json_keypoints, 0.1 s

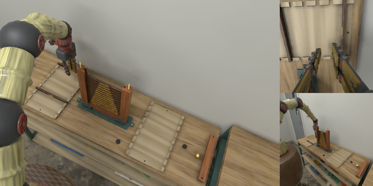R 669 294 101, -1 -1 -100, 100 1 -1, 27. Base. Camera 72 -278 1103, 54 15 -83, 42 -90 12
{"arm": {"points": [670.1, 294.8, 220.8, 645.1, 293.7, 101.1, 692.4, 294.3, 100.5]}, "base": [0.0, 0.0, 0.000]}

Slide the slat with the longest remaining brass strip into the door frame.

{"arm": {"points": [711.3, 302.7, 198.4, 687.9, 302.2, 78.4, 735.2, 302.9, 78.5]}, "base": [0.0, -0.1, 0.000]}
